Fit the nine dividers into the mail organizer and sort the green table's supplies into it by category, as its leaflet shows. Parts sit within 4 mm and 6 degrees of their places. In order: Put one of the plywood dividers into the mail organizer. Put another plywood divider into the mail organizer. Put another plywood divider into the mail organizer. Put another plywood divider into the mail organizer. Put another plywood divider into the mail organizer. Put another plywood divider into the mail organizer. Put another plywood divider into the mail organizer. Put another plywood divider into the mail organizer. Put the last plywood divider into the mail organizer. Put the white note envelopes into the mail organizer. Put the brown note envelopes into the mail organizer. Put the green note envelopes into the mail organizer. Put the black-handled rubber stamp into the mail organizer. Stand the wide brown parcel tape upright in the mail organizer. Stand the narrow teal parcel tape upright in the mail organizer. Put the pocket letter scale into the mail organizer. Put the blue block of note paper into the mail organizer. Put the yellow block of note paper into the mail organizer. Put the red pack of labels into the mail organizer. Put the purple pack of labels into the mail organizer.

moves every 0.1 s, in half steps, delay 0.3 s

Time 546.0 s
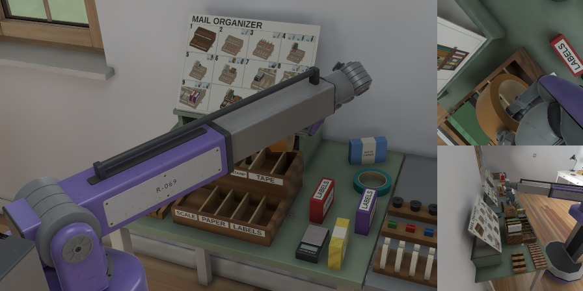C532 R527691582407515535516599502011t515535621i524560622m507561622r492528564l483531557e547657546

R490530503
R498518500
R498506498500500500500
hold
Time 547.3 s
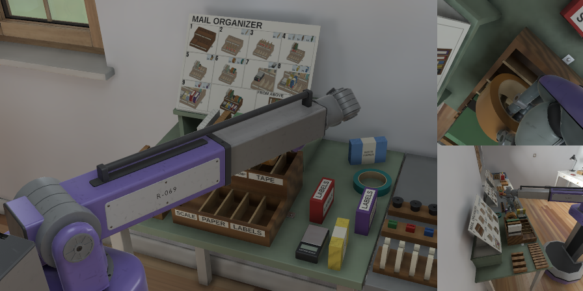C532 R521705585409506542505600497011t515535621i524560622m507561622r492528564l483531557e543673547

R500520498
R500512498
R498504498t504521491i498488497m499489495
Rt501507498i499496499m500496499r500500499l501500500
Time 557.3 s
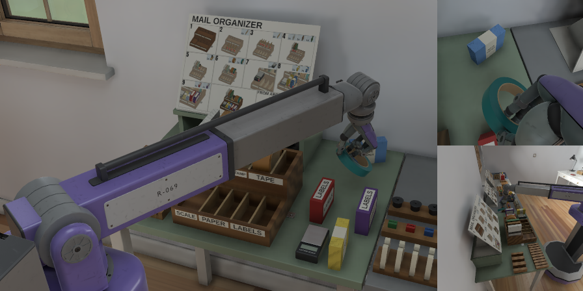C532 R567715576441581508579555526011t515535622i524561623m505560623r492529564l483531556e555659547

R464460494496516536500
R462462496496518536500
R460464496496518536500
R458466498498516538500
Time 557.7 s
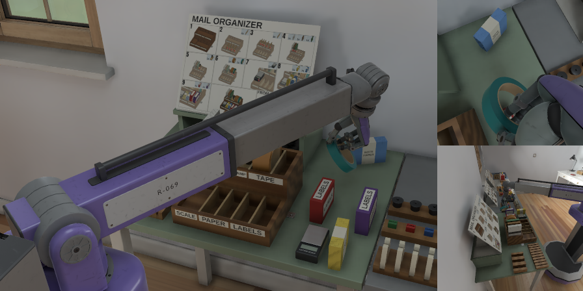C532 R559706575424563515565574515011t515535622i524561623m505560623r492529564l483531556e558655545

R458470500498516538500
R456474502496516536500
R454476504496516536500t501521491
R450480507496518536500
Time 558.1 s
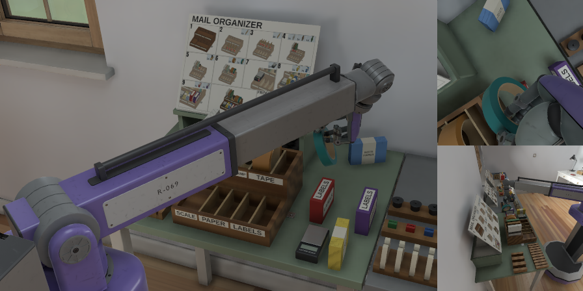C532 R550698575413542524545589506011t515535622i524561623m505560623r492529564l483531556e560654544

R447488511498518536500
R445506517498514530500
R447522519499510524500
R465532512499506516500
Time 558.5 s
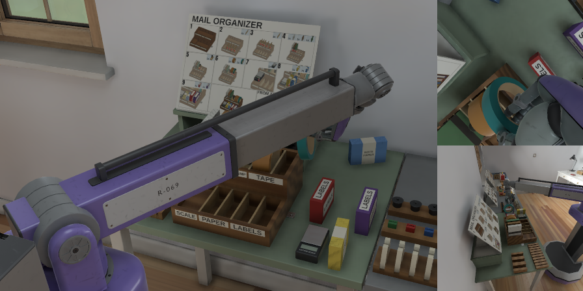C532 R540693577409520535522598499011t514534622i524561623m505561623r492529564l483531556e557657542

R486530505
R496520500
R498506498
R498500498
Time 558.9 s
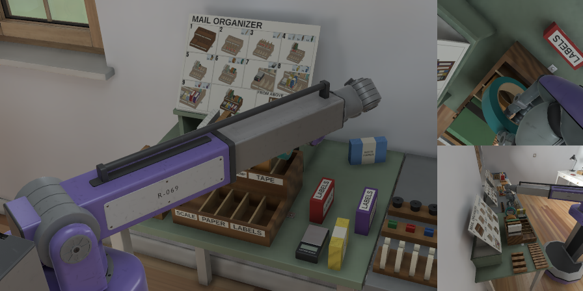C532 R531698581409507541506600498011t514534622i524561623m505561623r492529564l483531556e553666543

hold
hold
R498508498500502498500
R498518498500504494500
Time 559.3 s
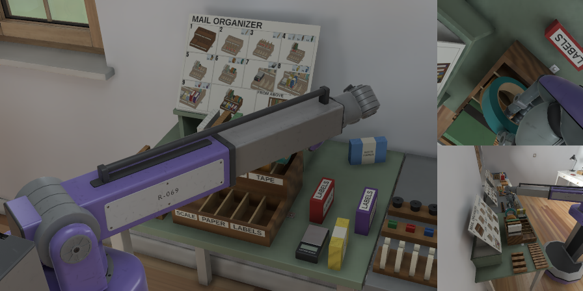C532 R531700581409507541506600498011t514534622i524561623m505561623r492529564l483531556e553667543

R498526498
R498530500
R500534500
R500532498
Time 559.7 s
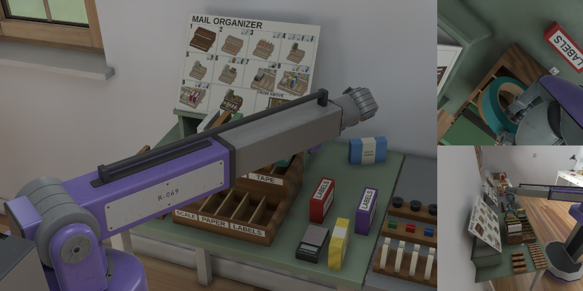C532 R531703581410509542509600497011t514534622i524561623m505561623r492529564l483531556e551669543

R498528498
R498524498
R498512498
R500504498t501516494i499491498m500489495r500500499
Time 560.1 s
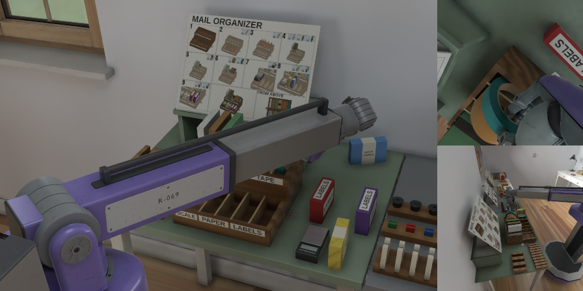C532 R531711581410509542509600498011t514534622i524561623m505561623r492529564l483531556e552676543

Rt500505498i500497499m500496498
Rt500499500i500501500m500501500r499500500l499500500
Rr499500500l500500499
Ri500502500m500501500r500500499l501500500
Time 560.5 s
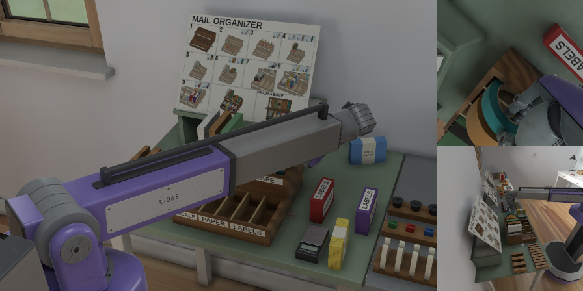C532 R531713581410509542509600497012t514533622i524561622m505561623r492529564l483531556e552678543

Rt500500499m500501500r501500500l501500500
Rt500498500i500503500m500503500
Rt501495500i500506500m500505500r500500503l500500502
Ri500504500r499499506l500500508
Rm501502500r499501509l500499508
Rl500501507
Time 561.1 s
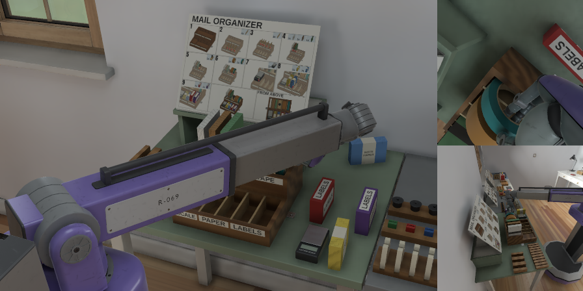C532 R531713581410509542509600497019t514531622i524564623m505564623r493529564l483531556e552678543

Rl500501503
Rr500501503l500501502
Rr500501503l500501502
Rr500501503l500501505
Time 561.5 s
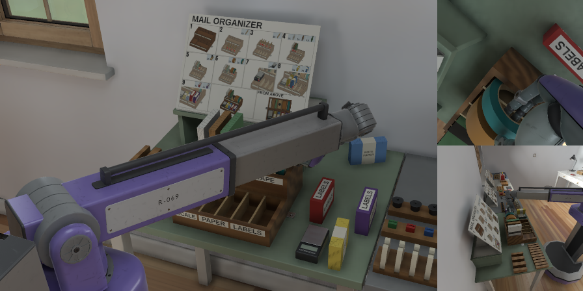C532 R531713581410509542509600497025t515527622i524567623m506567623r492530573l482531565e552678543

Rl500501505
Rl500501502
Rl500500502
Rl500500501
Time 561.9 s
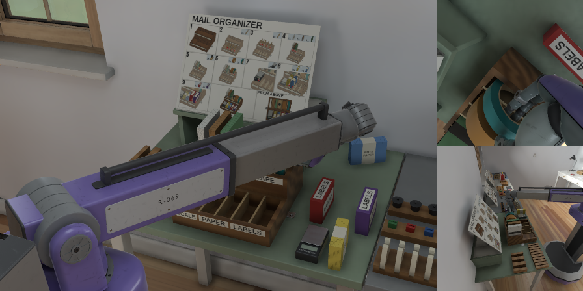C532 R531713581410509542509600497025t515527622i524567623m506567623r492531577l482532569e552678543

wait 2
R515498491
R531498484
R544496472498500496500
R546496464495500490500t500499500i500502500m500502500
R532498456491500481500t500495500i500505500m500505500
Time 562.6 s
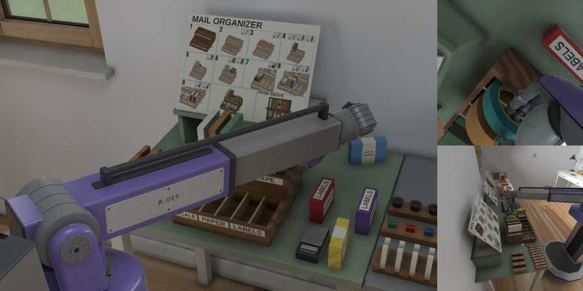C532 R533713580410509542509600497025t515527622i524567623m506567623r492531578l482532570e555678542

R515500451486500471500t500492500i500508500m500509500
R501502452484500467500t500490500i500510500m500510500
R492504454484500465500t500489500i500511500m500511500
R486506457484500465500t500489500i500511500m500511500
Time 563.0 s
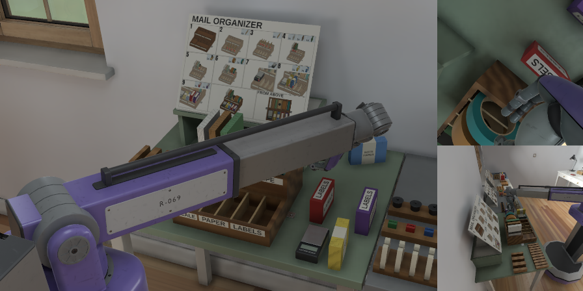C532 R542713572411520542519598493032t515524622i524571623m506571623r492531578l482532570e557673536

R484508459484500465500t500488500i500510500m500511500
R484510459484500467500t500489500i500510499m500511500
R484512459484500467500t500489500i500510498m500510500
R484512461484500465500t501489500i500510498m500510500
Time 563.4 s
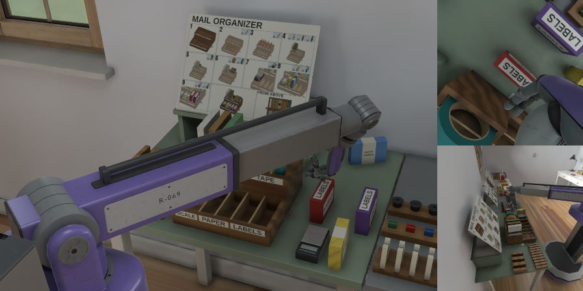C532 R541716563420546538542589481059t515511622i524585623m506585623r492531578l482532570e545666531

R484514463482500465500t500489500i500510497m500511499
R484516463482500465500t500492500i500507498
R484520463484500465500
R486522463484500465500m500502500
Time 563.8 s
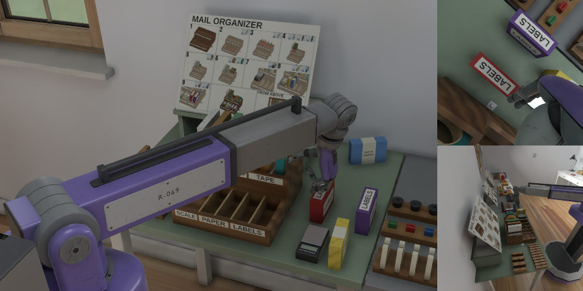C532 R539719554434568531562573472087t515497622i524598621m507599623r492531578l482532570e530664528

R488522465484500467500
R488524465484500467500
R490526465484500467500
R492528468484500465500
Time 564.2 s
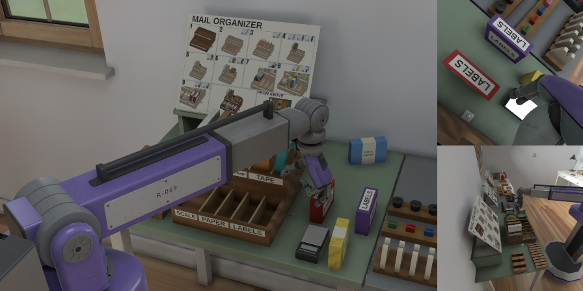C532 R537724546453586522578552464093t515490622i524603619m507605622r492531578l482532570e515666526

R494530468484502465500
R494532470484502465500
R495532472484500467500
R497536474487500473500
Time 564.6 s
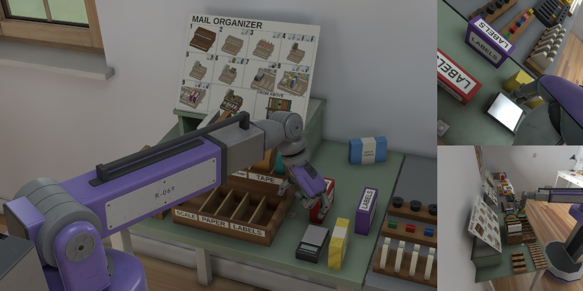C532 R536730538476596512587527460093t515490622i524603619m507605623r492531578l482532570e501673524

R501540476491500479500
R501536484495500488500
R500526492
R500514496
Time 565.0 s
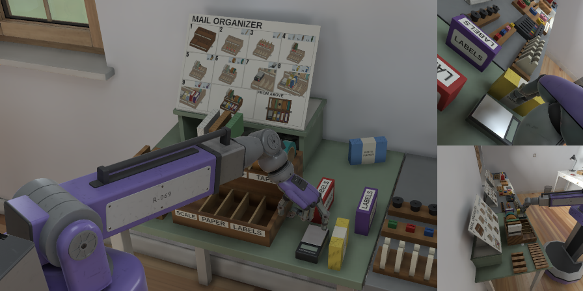C532 R536738532497600502590504458093t515490622i524603619m507605623r492531578l482532570e492683522

hold
hold
hold
R506510498
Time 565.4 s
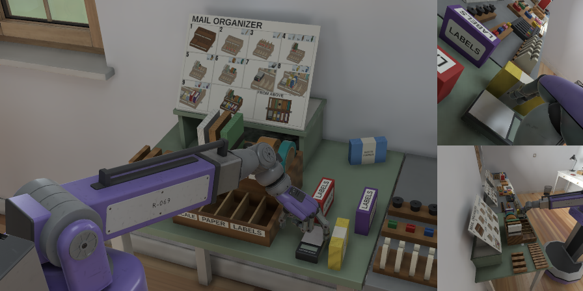C532 R536743531500600500591500458093t515490622i524603619m507605623r492531578l482532570e492687522

R510522497
R508528496
R502524498t500502500i500499500m500497500
R500516498t500505500i500496501m500494500
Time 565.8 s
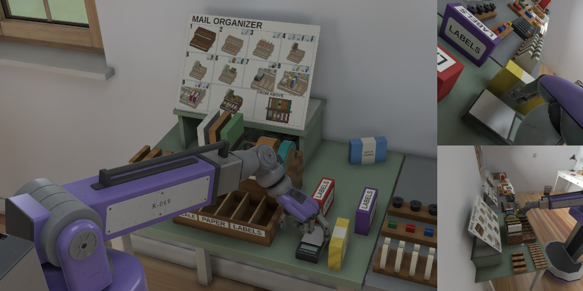C532 R537745530500600500591500458093t515490622i524603619m507605623r492531578l482532570e493689522

R500506500m500494500
Rt500505500m500494500
Rt500505500m500494500
Rt500504500i500498501m500494500
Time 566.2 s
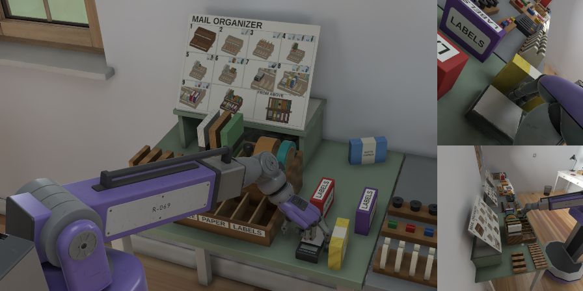C532 R538749530500600500591500458091t515495622i524600620m507600623r492531578l482532570e493692522

Rt500505500i500495502m500494501
Rt500505500i500501500m500494500
Rt500504500i500499500m500495500
Rt500504500i500496501m500495500
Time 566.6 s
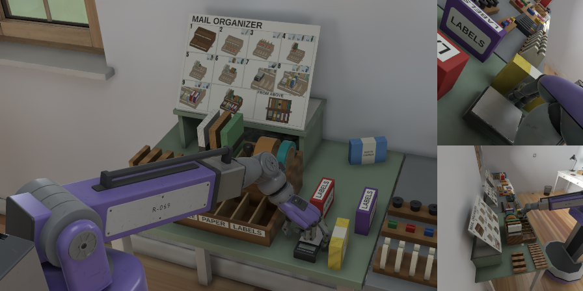C532 R538749530500600500591500458081t515500622i524597621m506594623r492531578l482532570e493692522

Rt500503500i500497501m500495500
Rt500503500m500495500
Rt500503500i500497501m500495500
Ri500495501m500495500
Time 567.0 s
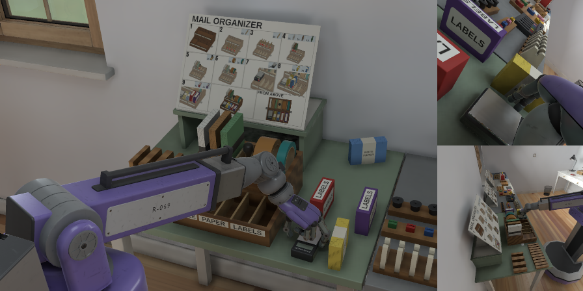C532 R538749530500600500591500458071t515505622i524594622m506588623r492531578l482532570e493692522

Rt500502500i500495501m500495500
Rt500502500i500495501m500495500
Rt500503500i500495500m500495500
Rt500503500i500497500m500494500
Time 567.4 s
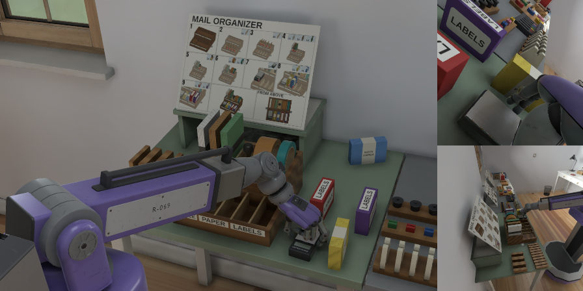C532 R538749530500600500591500458063t515508622i524590623m506583623r492531578l482532570e493692522

Rt500498500i500497500m500500499
Rt500498500i500495500
hold
Ri500496500
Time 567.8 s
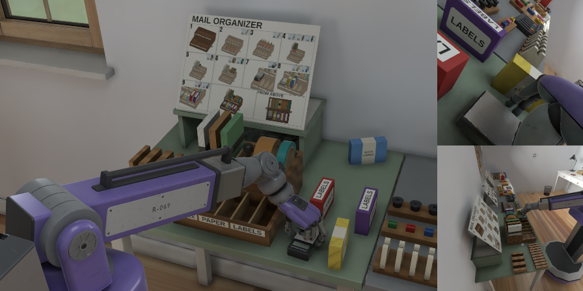C532 R538749530500600500591500458059t515509622i524585623m506580623r492531578l482532570e493692522

Ri500496500m500500501
R500500498i500496500
Rt500506500i500499500m500498500
Rt500516499i499495500m500493499r500499496l501500497
Rt501524496i499490499m500489497l501499496
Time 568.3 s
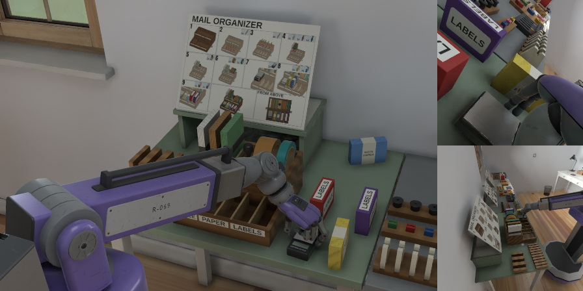C532 R538749530500600500591500458058t515507622i524579623m506580623r492531578l482532570e493692522

Rt501523496i499488499r500499496l502499496
Rt502524495i499485498m499487497r500499496l502499496
R500490500r500499496l501500496
R500470500t502523495r500499496l501499496
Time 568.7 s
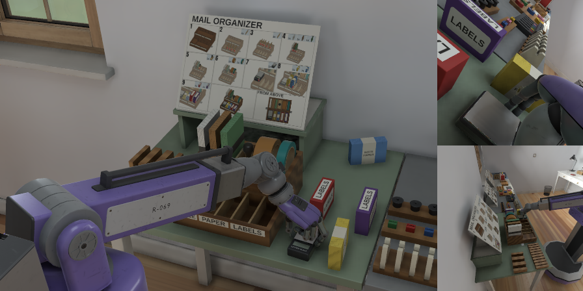C532 R538749530500600500591500458053t515512622i524580623m507579623r492530575l483531566e493692522

R488446507r500499496l501499496
R467428516i499486499r500499496l501500496
R446426529t501522495r500499496
R430436538500498500500r500499496
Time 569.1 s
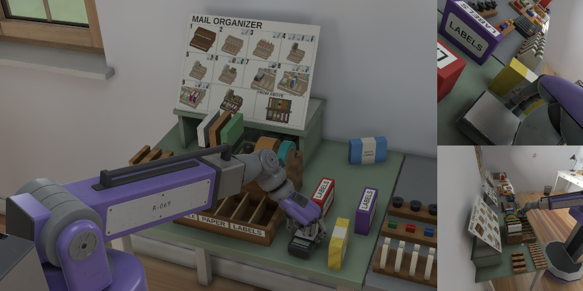C532 R537743531500600500591500458053t515512623i524580623m506579623r492529570l484530561e492687522

R417450546500496502500m500487497r500500496l500500499
R411462549500494502500
R409470553500494502500
R407478553500494502500
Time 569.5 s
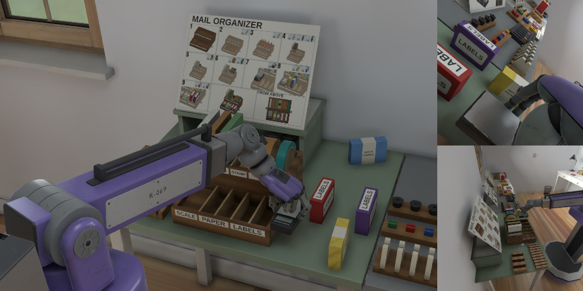C532 R523730538501600500591499459053t515512622i524580623m506579623r492528566l484531558e480676527

R405482555
R405486555500496500500
R405492555500494502500
R405498555502494502500
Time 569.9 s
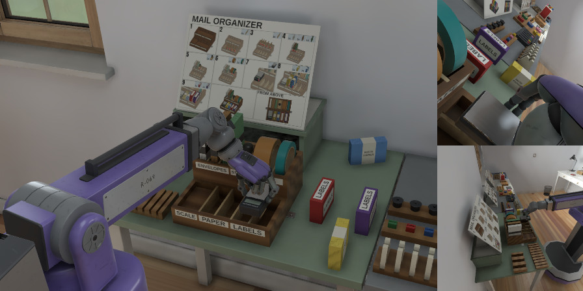C532 R504725550501600500593499462053t515512622i524580623m506579623r492528565l483531557e464671535

R405504555
R407512553
R417520550
R434530541
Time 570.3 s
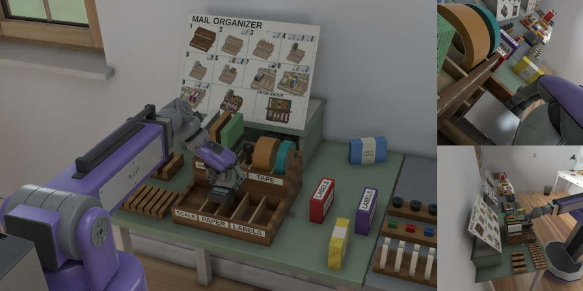C532 R483724562501600500594499465053t515512622i524580623m506579623r492528565l483531557e448671544

R454534528
R477532513
R492524504
R500510500
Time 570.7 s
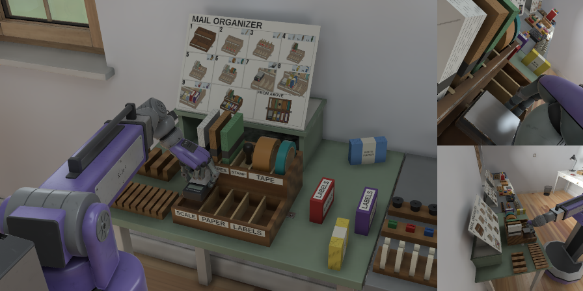C532 R469730570501600500594499465053t515512622i524580623m506579623r492528565l483531557e436676552

R500502498
hold
hold
hold
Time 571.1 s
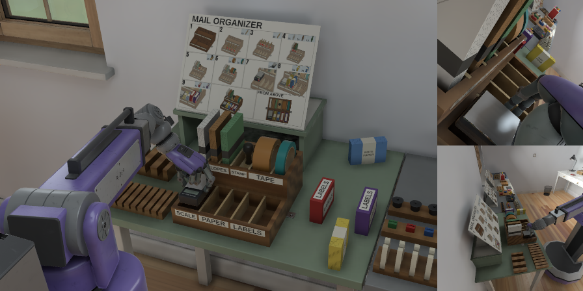C532 R468733571500600500594500465053t515512622i524580623m506579623r492528565l483531557e436679553

hold
R502498498
hold
R502498498
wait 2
R500512498500500502500
R500524496502500504500
R500526496
R500522498
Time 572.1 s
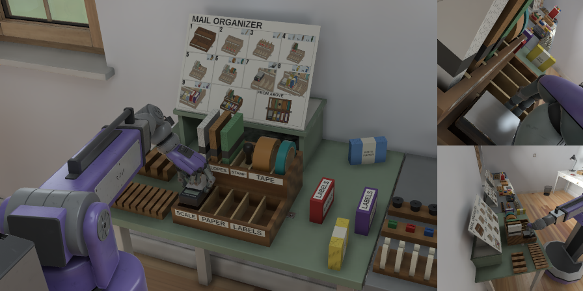C532 R468735571500600500594500465053t515512622i524580623m506579623r492528565l483531557e436679553

R500512498
hold
hold
hold
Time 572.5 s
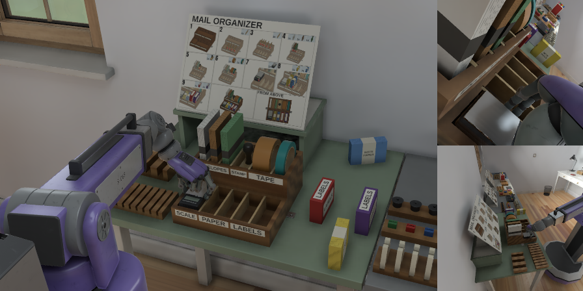C532 R468739571499600501594502465053t515512622i524580623m506579623r492528565l483531557e436683552

Rt501517497i499489499m500491498
Rt500506500i500496500m500497500r500500499
R502498500t500499500i500501500m500501500r500500501
Rr499500500
Ri500501500m500501500r500500499
R500494498t500500499i500501500m500501500r500500499
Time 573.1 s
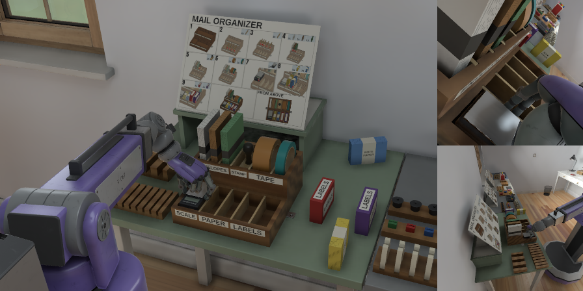C532 R468739571499600501594502465054t515511623i524580623m507579623r493528565l483531557e436683552

R500482498t500497500i500503500m500503500
R502464498t500502499i499498500m500498500r499503512l499502514
R502442500500494500500t500502500i499495500m500495500
R502424502498488500500t500502500
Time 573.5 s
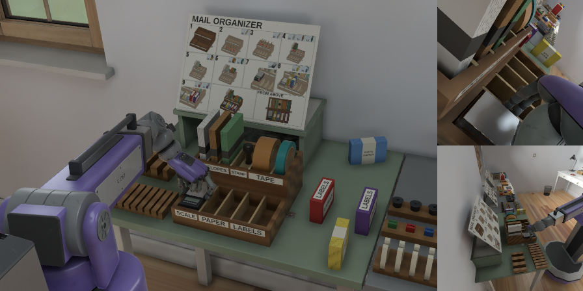C532 R468739571499600501594502465057t515510622i524582623m507581623r492528566l484531557e436682552

R502414504498478498500i500496500m500496500
R502412508498468498500t500505500i500499500
R503414512498462498500t500514498i500495500m500494499r500499497l500500498
R507416518500462498500t500503500i500498500m500499500r500500499l500500501
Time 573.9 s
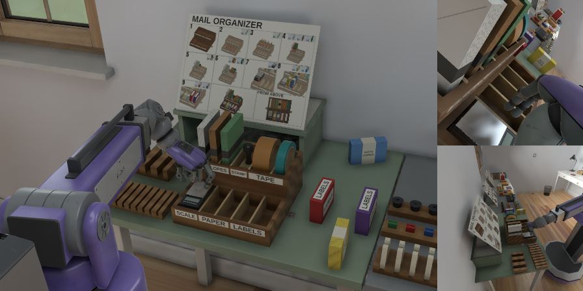C532 R468725571499600500596501471052t515511622i523578623m507577623r492531578l482532570e436670551

R511420527500462498500t500502500
R512422537498460496500t500500501
R516432547498462496500t500506499i500496499m500497499r500500499l501500500
R519442557498462498500t500501500i501500500m500501500r499500500l500501500
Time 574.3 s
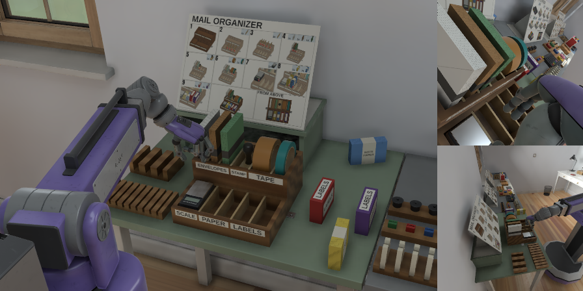C532 R469707575500600499600500497041t515518622i523575623m507574623r492531577l482532570e436656548

R524454567498462498500t499500500i500501500r499500500
R528466572498462498500t500499500
R532476576500462498500
R534484578500462498500r501500500l501500501
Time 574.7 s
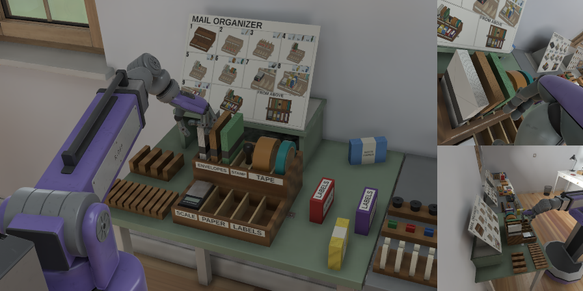C532 R472694586503600497597498526038t515521622i524574623m507574622r491531578l482532570e440646553

R534492574500466498500
R534496568500474498500
R529498554500484498500
R524500539500492500500
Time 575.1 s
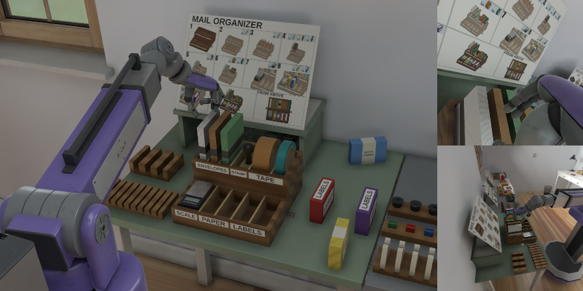C532 R479690602505600496586498551040t515520622i523575623m507575623r491532578l482532570e449643564

R513500519
hold
R500498498
hold
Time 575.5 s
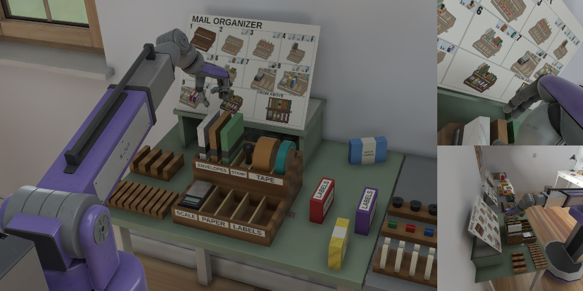C532 R484689613506600495580498559040t515520622i523575623m507575623r492532579l482532571e454643572

hold
B501495500
B502486500
B502476500
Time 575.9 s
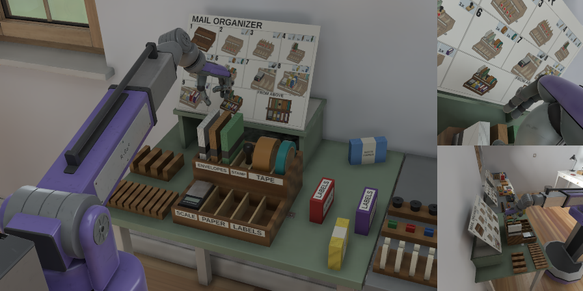C532 R484689613506600496580498559040t515520622i523575623m507575623r492532579l482532571e454643572

B503467500
B504458500
B505451499
B505444499
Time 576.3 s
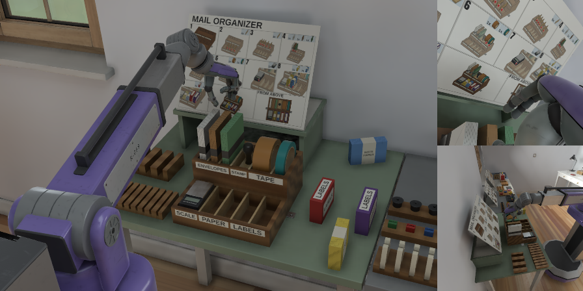C532 R493689610506600496580498559040t515520622i523575623m507575623r492532579l482532571e463643568

B506438500
B506435500
B507432500
B507431500
